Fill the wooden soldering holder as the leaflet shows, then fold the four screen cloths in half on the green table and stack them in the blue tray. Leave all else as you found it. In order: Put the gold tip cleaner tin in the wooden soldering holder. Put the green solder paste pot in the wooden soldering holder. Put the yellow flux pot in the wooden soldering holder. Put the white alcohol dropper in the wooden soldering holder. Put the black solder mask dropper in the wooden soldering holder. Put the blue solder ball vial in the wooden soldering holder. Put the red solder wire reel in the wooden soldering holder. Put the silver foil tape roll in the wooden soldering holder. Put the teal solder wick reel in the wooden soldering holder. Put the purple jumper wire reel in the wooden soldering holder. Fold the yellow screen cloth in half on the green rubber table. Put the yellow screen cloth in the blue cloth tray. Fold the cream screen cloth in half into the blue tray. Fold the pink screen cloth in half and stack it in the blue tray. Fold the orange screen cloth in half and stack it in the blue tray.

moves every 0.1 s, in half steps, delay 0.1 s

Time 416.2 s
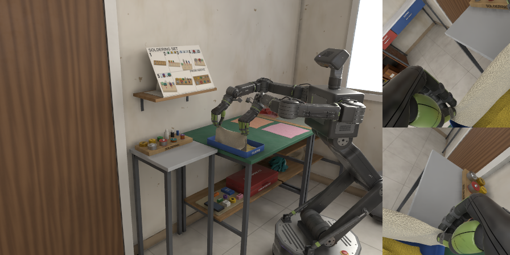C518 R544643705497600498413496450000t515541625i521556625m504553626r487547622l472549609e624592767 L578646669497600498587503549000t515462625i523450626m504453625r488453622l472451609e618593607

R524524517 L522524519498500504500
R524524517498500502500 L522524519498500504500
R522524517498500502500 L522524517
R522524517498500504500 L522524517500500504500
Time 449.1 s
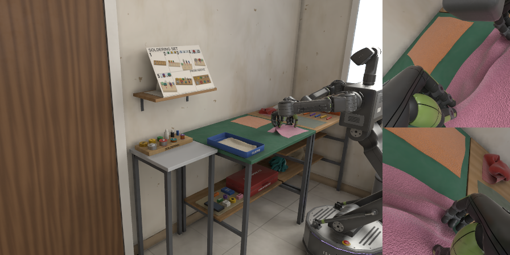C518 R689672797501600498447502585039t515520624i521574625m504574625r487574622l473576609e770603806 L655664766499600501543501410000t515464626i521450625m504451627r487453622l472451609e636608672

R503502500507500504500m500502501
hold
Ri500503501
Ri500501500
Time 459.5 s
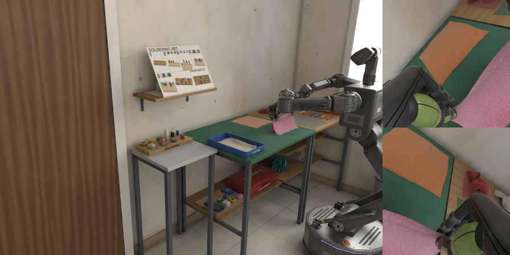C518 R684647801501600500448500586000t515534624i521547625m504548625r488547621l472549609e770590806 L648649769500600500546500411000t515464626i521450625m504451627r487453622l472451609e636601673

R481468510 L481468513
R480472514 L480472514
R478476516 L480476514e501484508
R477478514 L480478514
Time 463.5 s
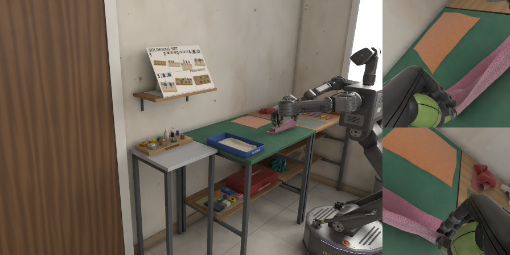C518 R690660790500600500448500585000t515534624i521547625m504548625r488547621l472549609e770596806 L654662758500600500546500411000t515464626i521450625m504451627r487453622l472451609e635607665

R524526476 L521526476
R523524477 L521526476
R523526477 L523526477
R523526477 L523526477
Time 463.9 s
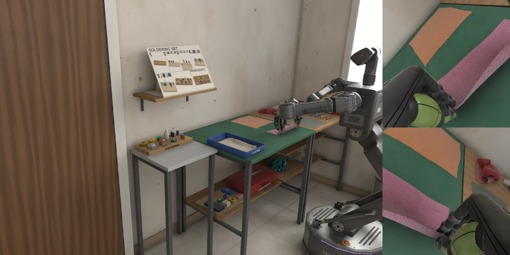C518 R694666785500600500448500585000t515534624i521547625m504548625r488547621l472549609e770599806 L658668753500600500546500411000t515464626i521450625m504451627r487453622l472451609e635610662

R521518479 L520518480
R519512482 L519512482
R515506486 L515506486
R508502491 L508504491
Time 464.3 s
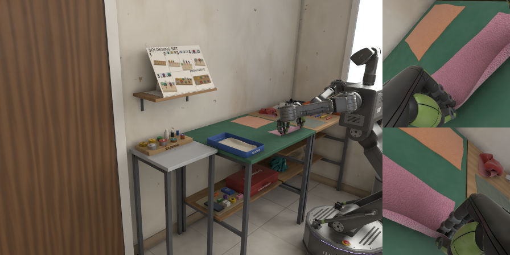C518 R698669781500600500448500585000t515534624i521547625m504548625r488547621l472549609e770602806 L662671749500600500546500411000t515464626i521450625m504451627r487453622l472451609e636612660

R504500495
hold
R503498500 L503498500
R503498500
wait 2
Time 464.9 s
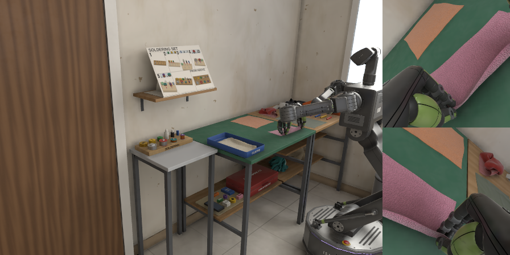C518 R698670780500600500448500585000t515534624i521547625m504548625r488547621l472549609e770602806 L662672749500600500546500411000t515464626i521450625m504451627r487453622l472451609e636613660

R503488500 L501486498e497486500
R502478501 L501474498
R499466502 L500460500
R500460500 L500452503
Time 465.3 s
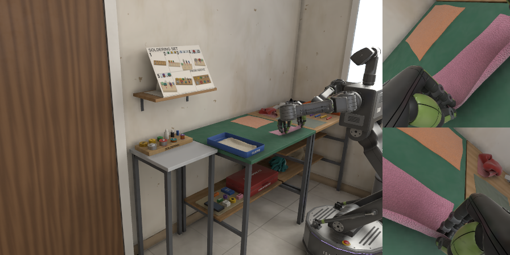C518 R698666781500600500448500585000t515534624i521547625m504548625r488547621l472549609e770600806 L662667749500600500546500411000t515464626i521450625m504451627r487453622l472451609e635609660

R500458500 L502450501
R500458503 L502450501
R500456503 L499448502
R499456502 L500448500
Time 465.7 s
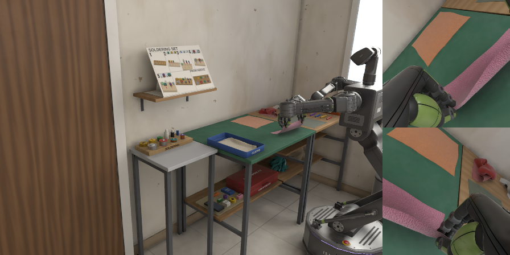C518 R698656781500600500448500585000t515534624i521547625m504548625r488547621l472549609e771594806 L662655749500600500546500411000t515464626i521450625m504451627r487453622l472451609e635605660

R500458500 L502448501
R499458502 L502450501e497470503
R500458503 L502450501
R500456503 L502450501
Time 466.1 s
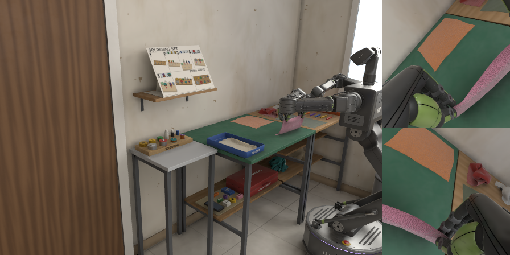C518 R697647781500600500448500585000t515534624i521547625m504548625r488547621l472549609e772590806 L661644750500600500546500411000t515464626i521450625m504451627r487453622l472451609e634599661

R502458504502498501500 L503452503500498500500
R502462510502496501500 L508456507500496500500
R507468525500490500500 L522462514502488501500
R514472542500484500500 L538468520502480501500
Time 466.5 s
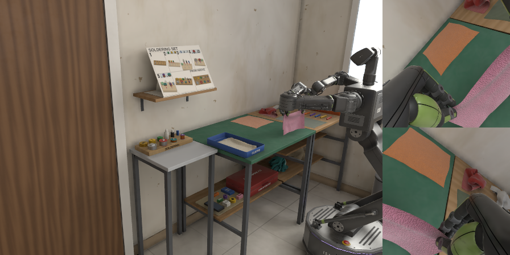C518 R698639785500600500443500582000t515534624i521547625m504548625r488547621l472549609e776586807 L664636752500600501552501414000t515464626i521450625m504451627r487453622l472451609e634595665

R519476551500478500500 L547474525500478500500
R521478552499476502500 L551478526500476500500
R519480551499478502500 L551478526500476500500
R518480550500478500500 L551476526500476500500e527476582
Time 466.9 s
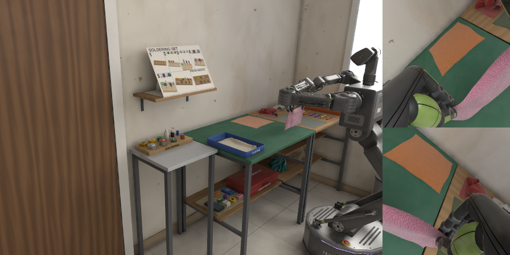C518 R701635796499600500431500573000t515534624i521547625m504548625r488547621l472549609e790585809 L674632757500600500564500423000t515464626i521450625m504451627r487453622l472451609e638591681

R516478549500478500500 L550478528500476500500e532474581
R515478547500478500500 L552480529502476501500e536460574
R515480547502478501500 L552480529500476500500e544442568
R513480546502478501500 L549478526500476500500e548438561
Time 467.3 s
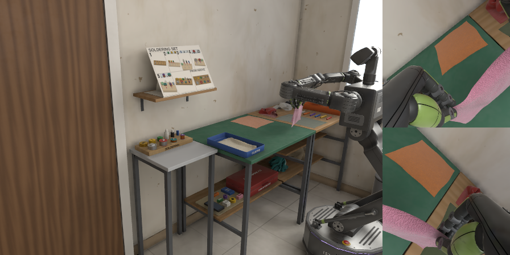C518 R705631808499600500419499559000t515534624i521547625m504548625r488547621l472549609e800586809 L686627764500600500579500438000t515464626i521450625m504451627r487453622l472451609e646582697

R511482536500482500500 L540482521500480500500e541448544
R507488522500488500500 L526488512501488498500e529470528
R502492510 L512492505501494498500e515486513
hold
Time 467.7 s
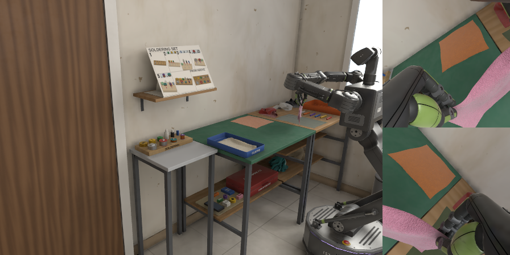C518 R706629813499600500415499552000t515534624i521547625m504548625r488547621l472549609e804586809 L691625767500600500583500445000t515464626i521450625m504451627r487453622l472451609e652574704

hold
R501496496500498500500
hold
hold
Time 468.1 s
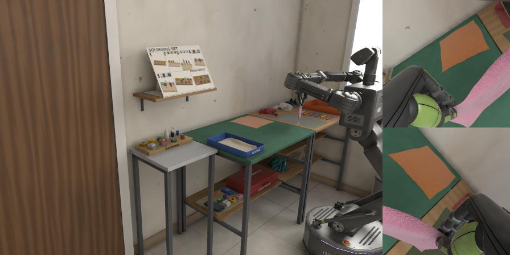C518 R706629813499600500414499552000t515534624i521547625m504548625r488547621l472549609e804586809 L691625767500600500583500445000t515464626i521450625m504451627r487453622l472451609e653574704

hold
hold
R497498495
R495498493 L498498496
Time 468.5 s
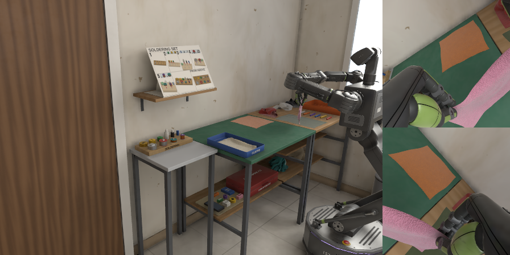C518 R706629813499600500414499552000t515534624i521547625m504548625r488547621l472549609e804586809 L691625767500600500583500445000t515464626i521450625m504451627r487453622l472451609e652574704

hold
L498498496
hold
hold
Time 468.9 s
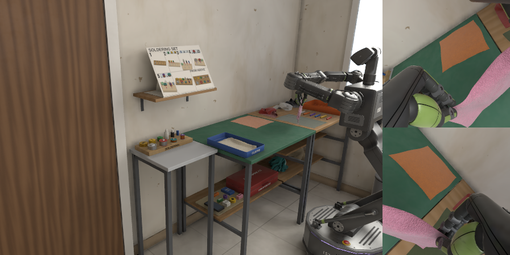C518 R706629812499600500414499552000t515534624i521547625m504548625r488547621l472549609e804586809 L691625767500600500583500445000t515464626i521450625m504451627r487453622l472451609e652574704

hold
hold
hold
B500500501
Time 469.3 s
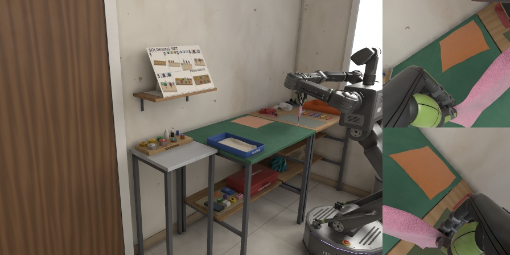C518 R706629812499600500414499552000t515534624i521547625m504548625r488547621l472549609e804586809 L691625767500600500583500445000t515464626i521450625m504451627r487453622l472451609e652574704

B502502506
B505505515
B509508525
B513512535
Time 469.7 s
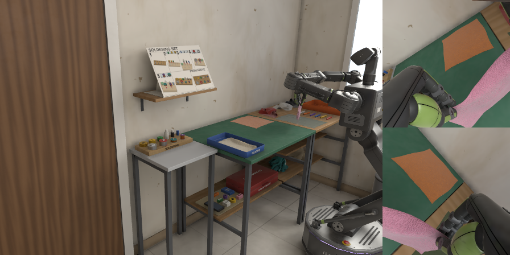C518 R698628810499600500412499548000t515534624i521547625m504548625r488547621l472549609e796586811 L685625764500600500586500448000t516464626i521450625m504451627r487453622l472451609e649575699

B516515544
B518518552
B520520559
B523523566
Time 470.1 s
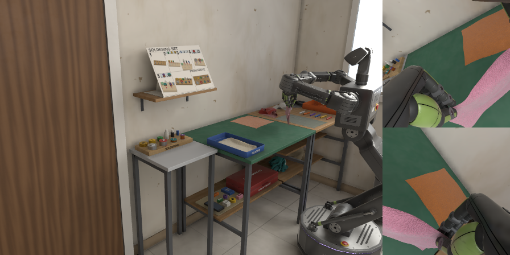C518 R664629797499600500405499532000t515534624i521547625m504548625r488547621l472549609e765586815 L660625750500600500593500464000t516464626i521450625m504451627r487453622l472451609e637575682

B524525571
B525526575
B526527578
B527528580
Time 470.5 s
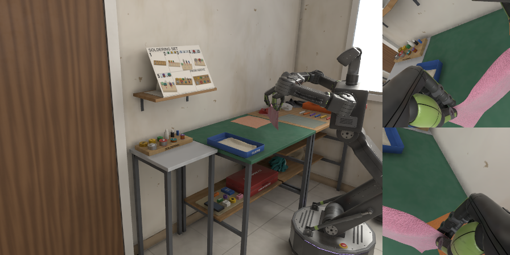C518 R630629776500600499401500512000t515534624i521547625m504548625r488547621l472549609e721586813 L635625729500600500599500484000t516464626i521450625m504451627r487453622l472451609e626574655

B528528581
B527528579
B526527578
B525526574
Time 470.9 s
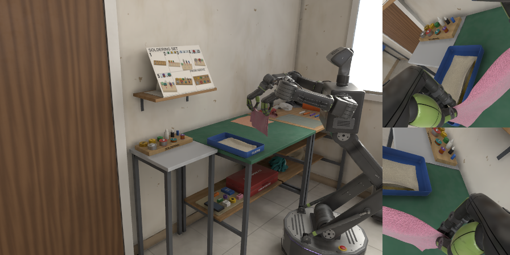C518 R596629742500600499401500488000t515534624i521547625m504548625r488547621l472549609e675586800 L612625697500600500600500508000t516464626i521450625m504451627r487453622l472451609e621574623

B523524569
B521522563
B519519557
B517516548
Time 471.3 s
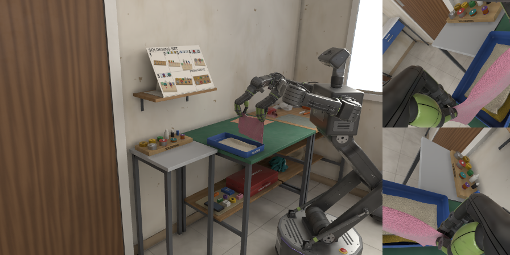C518 R573629705500600500406500467000t515534624i521547625m504548625r488547621l472549609e642586781 L599625665500600501596500529000t516464626i521450625m504451627r487453622l472451609e622574598

B514513540
B511510531
B508507521
B504504511
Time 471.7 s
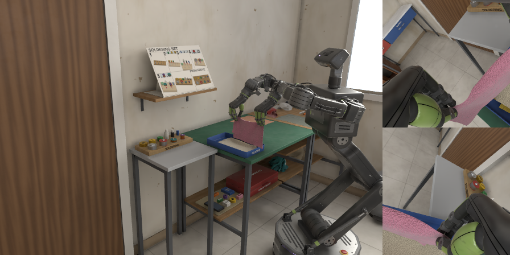C518 R567629691500600500409500460000t515534624i521547625m504548625r488547621l472549609e626586770 L595625652500600501593500537000t516464626i521450625m504451627r487453622l472451609e625574585

hold
hold
hold
hold
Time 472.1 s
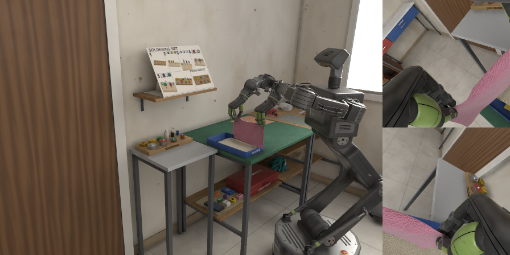C518 R567629690500600499409499459000t515534624i521547625m504548625r488547621l472549609e625586769 L596625652500600500593500537000t516464626i521450625m504451627r487453622l472451609e625574584

hold
hold
hold
hold
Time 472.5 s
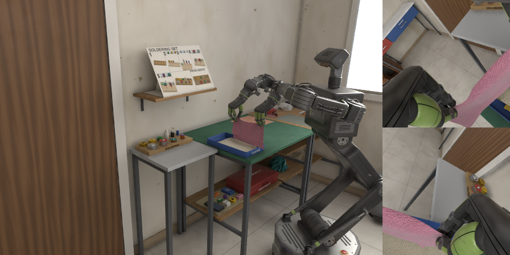C518 R567629690500600499409500459000t515534624i521547625m504548625r488547621l472549609e625586769 L595625652500600500593500537000t516464626i521450625m504451627r487453622l472451609e625574584

hold
L502498498
hold
hold
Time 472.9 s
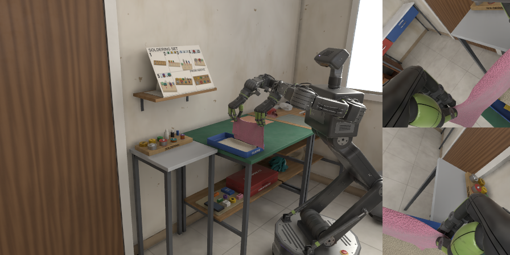C518 R567629690500600499409499459000t515534624i521547625m504548625r488547621l472549609e625586769 L595625652500600500593500537000t516464626i521450625m504451627r487453622l472451609e625574584

hold
hold
hold
hold
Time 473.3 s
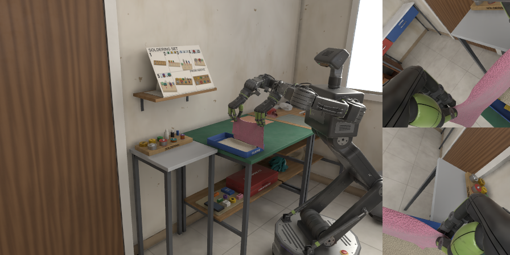C518 R567629690500600499409499459000t515534624i521547625m504548625r488547621l472549609e625586769 L595625652500600500593500537000t516464626i521450625m504451627r487453622l472451609e625574584

hold
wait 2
R488498503500498500500 L491498505500498500500e501488510
R473498507502496500500 L477498511500496500500e502476522
R458500511502496500500 L464498518500494500500e497484530
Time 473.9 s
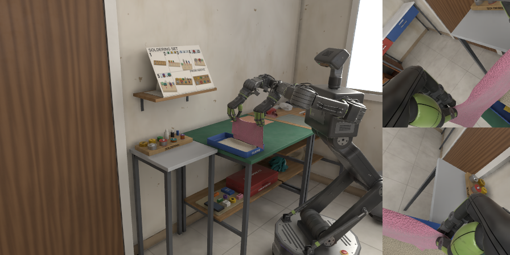C518 R564629691500600500409500458000t515534624i521547625m504548625r488547621l472549609e624586768 L593625653500600500592500538000t516464626i521450625m504451627r487453622l472451609e625572587

R446500516500496500500 L455500523500494500500e490498537
R442500518500494500500 L451500527500494500500
R442498518500494502500 L451500527500492502500
R444498516500494502500 L453500525500492502500
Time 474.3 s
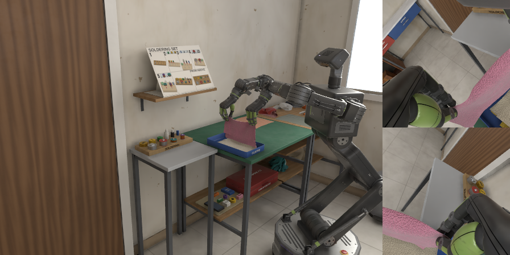C518 R551629695500600500411500454000t515534624i521547625m504548625r488547621l472549609e622587765 L582626659501600500590500543000t516464626i521450625m504451627r487453622l472451609e623572595

R446498514500494500500 L455500523500492502500
R450502515502494500500 L457502521502494502500
R457506509 L464506516502494500500
R474516501500498502500 L479514506500496500500
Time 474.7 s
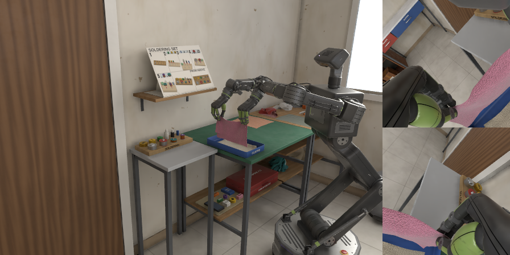C518 R540630698500600500413500451000t515534624i521547625m504548625r488547621l472549609e618589760 L572627664501600500588499548000t516464626i521450625m504451627r487453622l472451609e621575603

R491524495 L492522497
R499526494 L497526494
R500526496 L499526494
R502526498 L502524496
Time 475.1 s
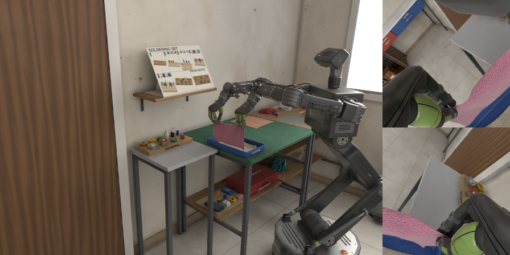C518 R538636697500600500413500450000t515534624i521547625m504548625r488547621l472549609e617592759 L570633664500600500588500548000t516464626i521450625m504451627r487453622l472451609e620578604

R504524500 L504522498e498508502
R509520505500500502500 L508520503500500502500e500504504
R515518510498500504500 L513520509
R521518514498500504500 L519518514500500502500
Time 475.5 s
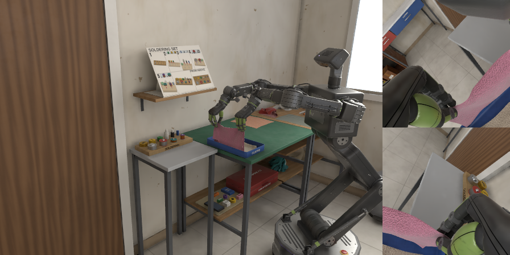C518 R539642699499600499413498450000t515534624i521547625m504548625r488547621l472549609e619594762 L571638665500600500588501548000t516464626i521450625m504451627r487453622l472451609e620580604

R522516517498500504500 L522516517498500504500
R524518517497500506500 L524518519e494524517
R524518517497500506500 L522518519500500502500e492538513
R522516517497500506500 L522520517500500502500e492542515
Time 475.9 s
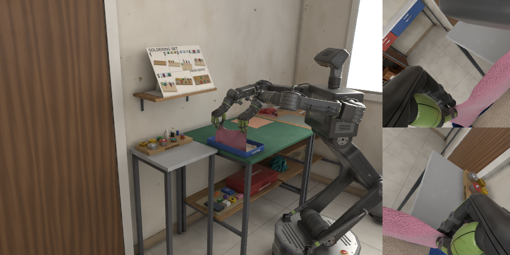C518 R543646703495600497413494451000t515534624i521547625m504548625r488547621l472549609e623597768 L576642669498600499588503548000t516464626i521450625m504451626r487453622l472451609e619584607

R521516514496500504500 L522522517498500504500e494542517
R519516512495500506500 L522522519
R517518512497500506500 L522524519500500504500
R517518512497500506500 L522524517
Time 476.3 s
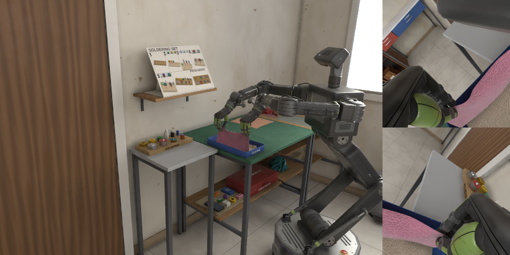C518 R547650706491599495414489451000t515534624i521547625m504548625r488547621l472549609e628598773 L580647673495600497587505548000t516464626i521450625m504451626r487453622l472451609e618591611

R519516512497500506500 L522524517500500504500e500526520
R519516512497500506500 L522524517498500504500e500538520
R519516512497500506500e509508509 L522524519e502536522
R517514514495500506500 L522524519498500502500
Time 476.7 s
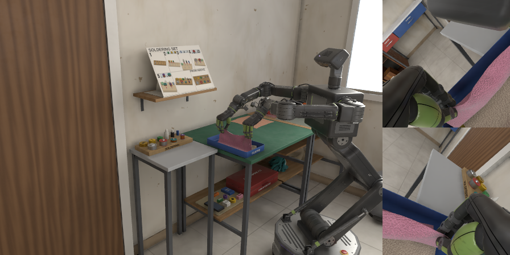C518 R550654709486599493414485451000t515534624i521547625m504548625r488547621l472549609e632601777 L585653677493600496587508548000t516464626i521450625m504451626r487453622l472451609e618598615

R517516512495498506500 L522524517498500504500
R519518514497500506500 L522522517500500504500e504528521
R519518512497500506500 L522524517500500504500e506542523
R517518512497500506500 L522526517
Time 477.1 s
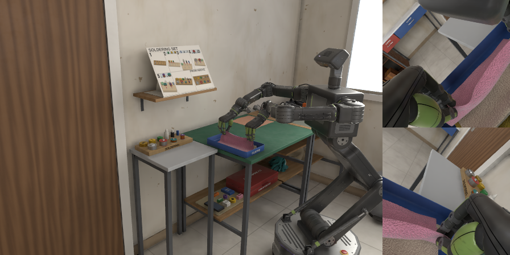C518 R553658712482598490415480451000t515534624i521547625m504548625r488547621l472549609e637602781 L589658681491599495587511548000t516464626i521450625m504451626r487453622l472451609e619604619

R517518512497500506500 L522526519498500504500
R519516512495500508500 L520524518e508528523
R519516512495500508500 L522524519500500504500e510540519
R517514510497500506500 L520520516e512542519
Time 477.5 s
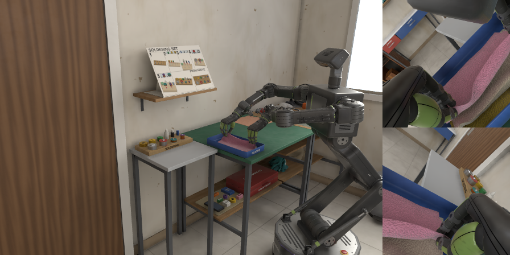C518 R557663716477596487416473452000t515534624i521547625m504548625r488547621l472549609e642605784 L594665686488599494587513548000t516464626i521450625m504451626r487453622l472451609e621611624

R515512510498500504500 L517516512500500502500e510530517
R513508508498500504500 L511512507e508524515
R509504505 L509506505e507520511
R506498501
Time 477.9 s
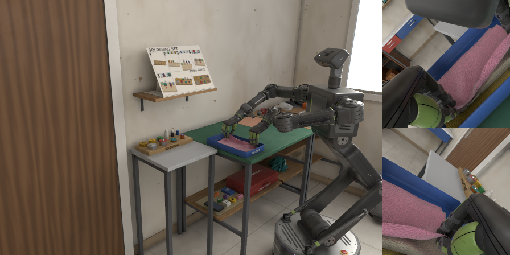C518 R558665717475596486417471453000t515534624i521547625m504548625r488547621l472549609e645605786 L596668688488599493587514548000t516464626i521450625m504451626r487453622l472451609e622616627

hold
hold
hold
R502498500502500498500 L500498498500500498500t501477492
R504496500503498494500t501511497i499497499m500501499r499504501l499504500 Lt500484494i499501499m500501497r500495500l500496501
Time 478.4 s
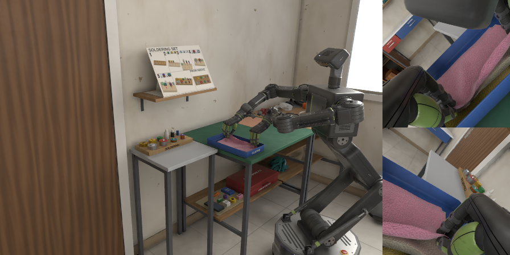C518 R559665718476596486417473452000t515534624i521547625m504548625r488547621l472549609e645605786 L596668688489599493587513548000t516464626i521450626m504451626r487453622l472451609e622617627

R504496500505498491500t501502499i500509501m500510500r500511501l499510501 L500496496502500496500t499497498i500493500m500491499r500491500l499489501
R504496502507500489500t500495500i500515501m500514500r500515501l500516500 L500494496504500496500t499506499i500486501m500487500r500483500l500482501
R506496503507500489500t500493501i500516501m500513500r501510499 L498494496502500496500t499510500i500486500m500487500r500486500l501488499
R506494503507500489500i500511499m500509500r500508499 L500496496502500496500t499509500i500490499m500491500
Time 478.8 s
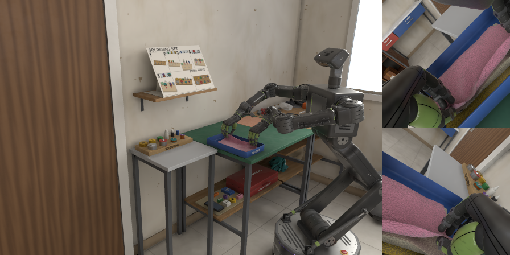C518 R560665719484598491415482451018t515530624i521563626m504563625r488561621l472565609e643603785 L595667687492600495587510548019t515470625i521436626m504437625r487436622l472435610e622617625

R506496505509500487500i500504500r500505500l501504500 L500496496502500496500i500497499m500496500l501497499
R508496505510500485500i500501500 L502494498502500496500t500501500r500499500
R509494505510500483500 L502490498502500496500
R511492507510500483500 L502486498502500496500
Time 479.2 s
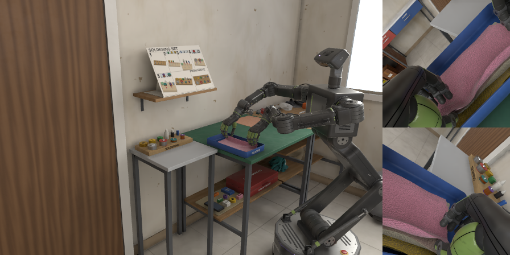C518 R561665720494600497414493450023t515528625i521565626m504566625r488566622l473567610e641601784 L595666687494600497587507548023t515472624i521434625m504435625r487435622l473432609e622616624

R509490507510500485500 L502484498502500496500
R509488507508500485500 L502480500502500496500
R508482503507500489500 L502478500502500496500e496484500
R506474501 L502474498502500496500e494474499
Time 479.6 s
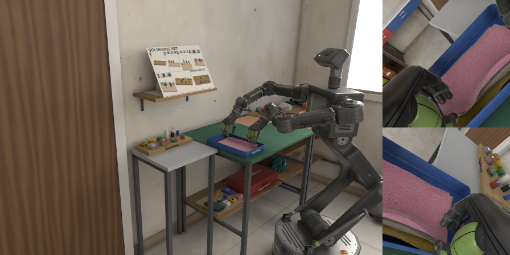C518 R563662722505600503414506450023t515528625i521565626m504566625r488566622l473567610e638599782 L595663688497600499588503548023t515472625i521434625m504435625r487434622l473432609e621614624

R502464498500500502500 L500468496502500496500e492464495
R498456496497500506500 L499464494502500496500e492456497
R493452489495500508500 L495462491e492452495
R489452487495500508500 L493460489e493448491
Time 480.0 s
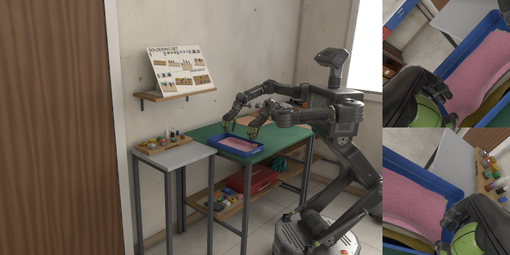C518 R562653721501600501413501450023t515528625i521565626m504566625r488566622l473567610e639597783 L594655687500600500588500548023t515472625i521434625m504435625r487434622l473432609e619605622

R491464489 L493468489e495456491
R495474491 L495476491e498472498
R499484494 L499486494e500488502
Le500490502
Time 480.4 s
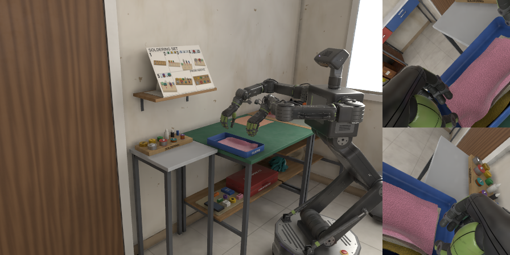C518 R560648719500600500414500450023t515528625i521565626m504566625r488566622l473567610e639595782 L593650685500600500588500548023t515472625i521434625m504435625r487434622l473432609e619598621

hold
hold
hold
hold
